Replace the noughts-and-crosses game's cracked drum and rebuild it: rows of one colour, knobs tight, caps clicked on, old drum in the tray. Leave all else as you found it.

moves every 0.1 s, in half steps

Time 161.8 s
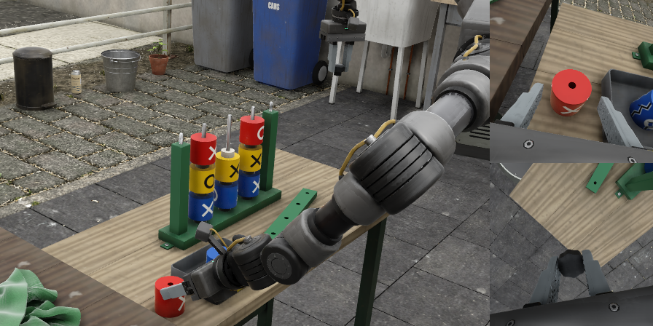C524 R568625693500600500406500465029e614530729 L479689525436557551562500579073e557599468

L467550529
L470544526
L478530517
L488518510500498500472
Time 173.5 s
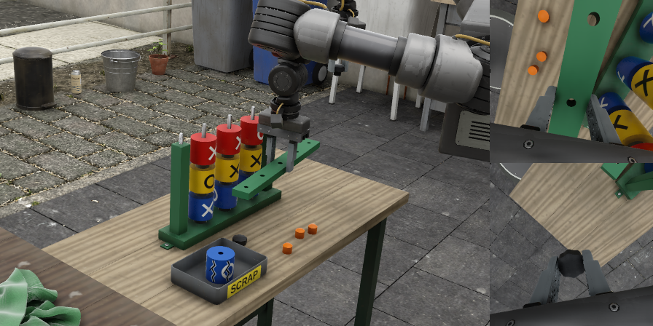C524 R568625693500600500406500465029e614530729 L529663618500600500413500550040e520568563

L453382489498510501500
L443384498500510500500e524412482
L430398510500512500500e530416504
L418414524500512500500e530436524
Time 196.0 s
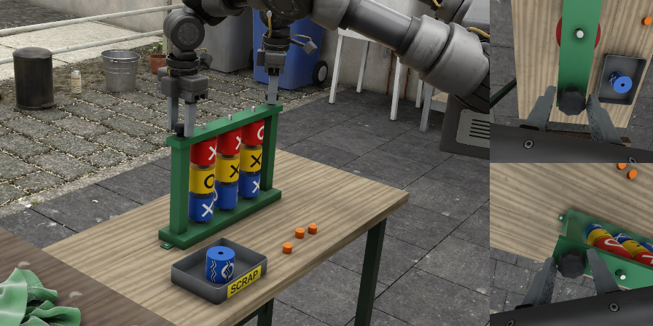C524 R524637659500600500500500400041e574551693 L473637594500600500576500435041e524551558

R500500500500388500500 L502498499500388500500
R500498500500382500500 L502498499500382500500
R500498500500380500500e508472483 L500500500500380500500
R500500500500382500500 L500500500500382500500
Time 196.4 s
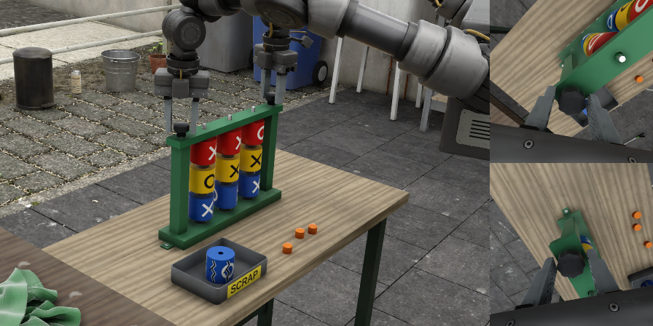C524 R524637659500600500570500428041e575547691 L473637594500600500600500507041e522555557

R500500500500380500500 L500500500500382500500e496510499
R500500500500380500500 L500498500500380500500e499500498
R502498499500382500500 L500500500498382501500e502496501
R502500499500382500500e505486488 L502500501498382501500
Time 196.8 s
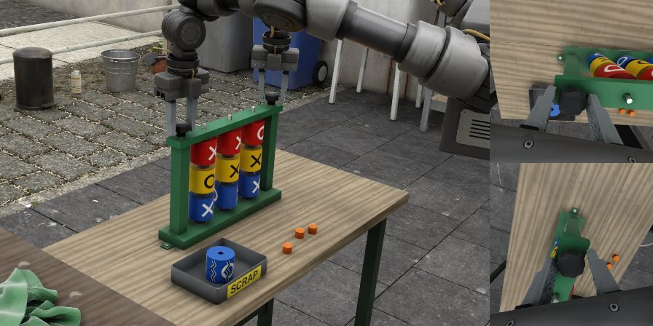C524 R524637659500600500599500488041e577542687 L473637594500600500573500568041e521557556

R500498500500380500500e501498498 L502500499500380500500e500500500
R500500500500380500500 L500500500500378500500e501496498
R498500501500380500500e501500502 L499500498500380500500e502492499
R500500500500380500500e501500502 L501498502500380500500
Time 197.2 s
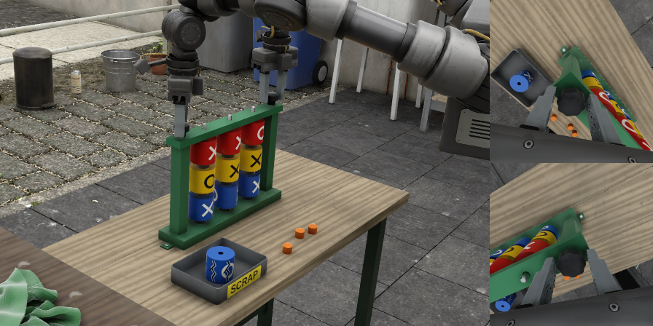C524 R524637659500600500571500570041e577540686 L473637594500600500493500600041e521556557

R501500502500380500500e499506504 L502500499500380500500e498500501
R500500500500380500500e501500502 L500500500500380500500e500498500
R500500500500382500500e501500502 L500500500500382500500
R502500499500382500500 L500498500500382500500e500502500
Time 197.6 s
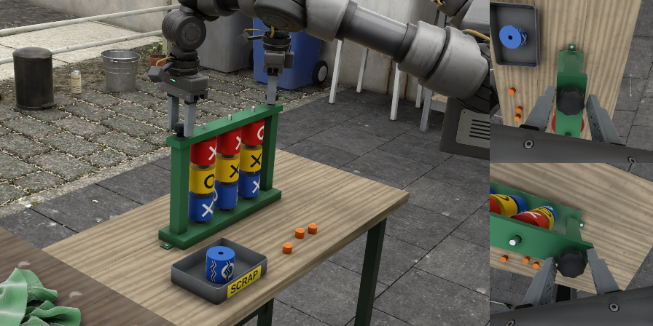C524 R524637659500600500501500600041e577541686 L473637594500600500425500566041e521557556

R502500499500380500500e500500500 L502500499500380500500e500498500
R502498499500380500500e499504504 L502500499500380500500e500496500
R500500500500380500500 L502500499500380500500e499500498
R500500500500380500500e500500500 L500500500500380500500e501500502
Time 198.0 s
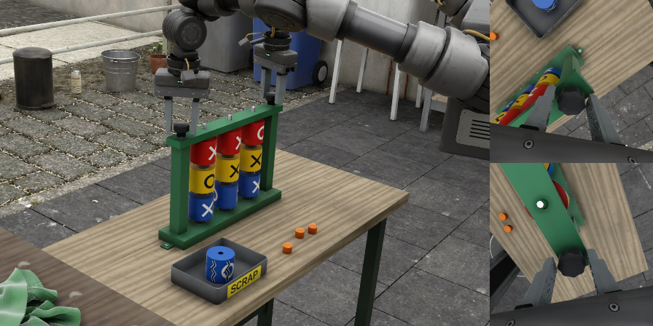C524 R524637659500600500430500572041e577541686 L473637594500600500400500494041e521557556

R500500500500380500500e499500498 L500500500500380500500e501500502
R500498500500380500500e499502504 L500498500500380500500e501500502
R500500500499380498500e499502502 L500498500500380500500e501498502
R500500500499380498500e500500500 L500500500500380500500
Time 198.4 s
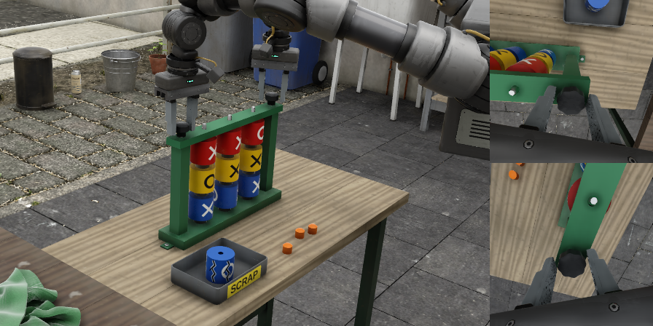C524 R524637659500600500400500502041e577541686 L473637594500600500434500425041e521557556

R500500500500380500500e500500500 L500500500500380500500e500502500
R500500500500386500500 L500500500500388500500
R502500499500424500500 L502500499500424500500
R502498499500466500500
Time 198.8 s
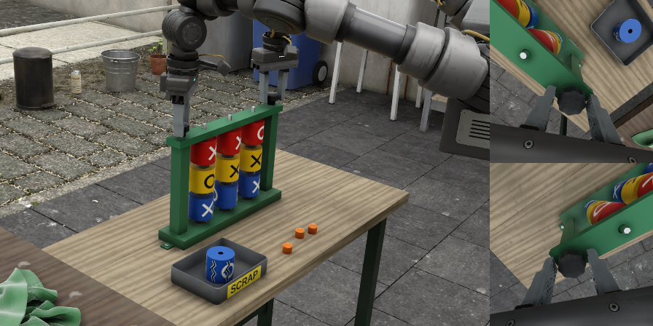C524 R524637659500600500418500443041e577540685 L473637594500600500490500400041e521558556

R500498500 L500500500
L500498500500500500500
hold
hold
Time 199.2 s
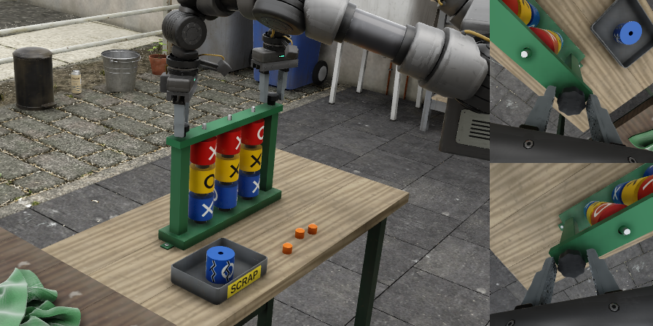C524 R524637659500600500419500442041e577540685 L473637594500600500491500400041e521558556

R502500499500500500477 L500500500500500500477
hold
hold
hold
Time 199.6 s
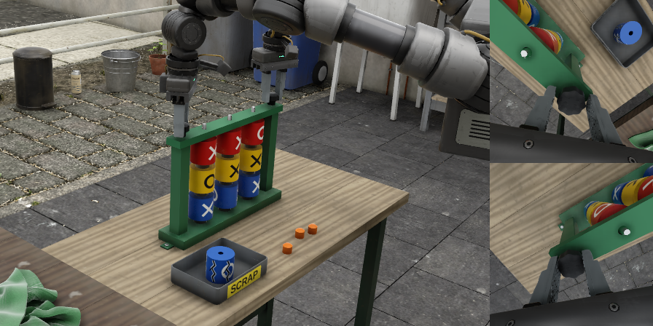C524 R524637659500600500419500442029e577540686 L473637594500600500491500400041e521558556

hold
hold
hold
hold
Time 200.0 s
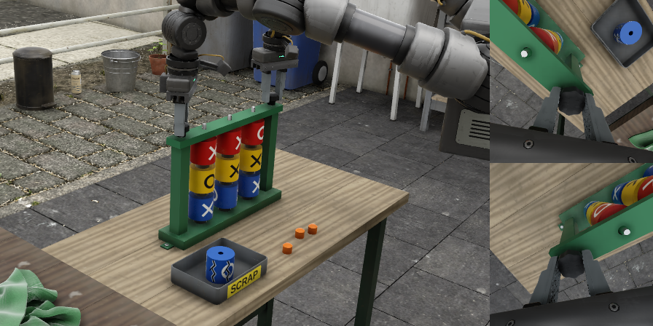C524 R524637659500600500419500442029e577540686 L473637594500600500491500400029e521558556

R500500500500508500500 L500498500500508500500
R500500500500544500500 L500498500500544500500
R500500500500586500500 L500498500500586500500e506482500
R500500500500612500500 L500498500500612500500
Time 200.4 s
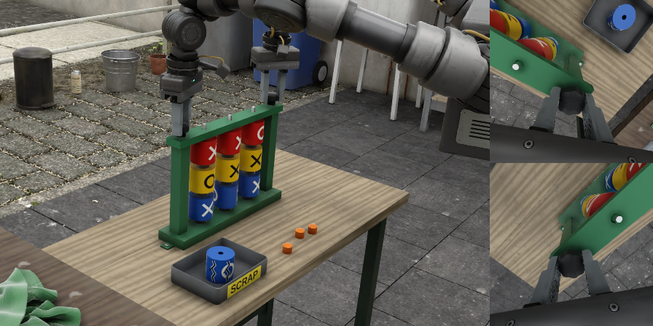C524 R524637659500600500404500473029e577541687 L473637594500600500458500409029e521557557

R500500500500620500500 L500498500500620500500
R502500499500622500500 L500498500500620500500
R502500501500620500500 L500498500500620500500e504490501
R502500501500622500500 L500500500500620500500
